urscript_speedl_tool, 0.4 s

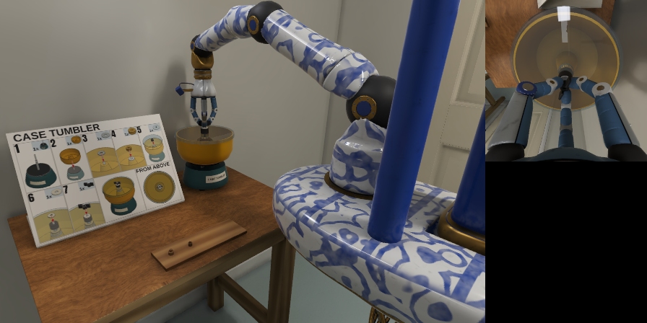R -128 282 1087, 1 100 -4, -15 4 99, 10, tips 0 -14 146, 10 6 146, -12 7 145. Base. Camera 510, 1 36 93, 100 -3 0

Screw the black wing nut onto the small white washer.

speedl(in_tool([-0.004, -0.003, 0.000, -0.01, 0.11, 2.18]), a=5)
rq_move(255)
set_thumb([0.000, 0.000, 0.000])
set_index([0.000, 0.000, 0.000])
set_middle([0.000, 0.000, 0.000])
set_base([0.000, 0.000, 0.000])
